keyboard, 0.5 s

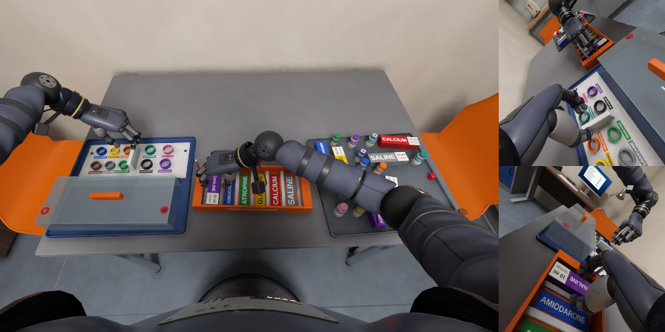R -101 605 321, -23 97 0, -97 -23 2, 39, tips 16 20 125, 24 73 125, 7 74 126, -10 43 56, -22 41 51. L -374 553 426, 0 100 0, -100 0 -4, 34, tips 15 -23 124, 24 -71 125, 7 -71 125, -10 -40 66, -21 -39 59. Base. Head -1 58. Camera 1375, 0 85 53, 100 0 0

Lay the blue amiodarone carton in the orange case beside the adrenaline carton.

R> d40 r46 w17 q1 l1 x1 thumb -1 1 0 ring 1 -4 5 little 0 -1 6 L> x1
